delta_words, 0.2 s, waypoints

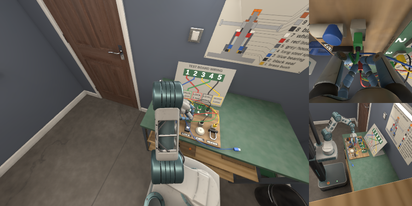R 244 631 368, 58 79 -22, 77 -43 47, 18, tips 0 -17 156, 12 0 154, 0 20 156, -21 0 156. Base. Head 20 52. Camera 706, 0 79 62, 100 0 0

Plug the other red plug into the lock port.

R left 9 away 2 close 15t500500499i500500500m500495498r504500498 B500500500
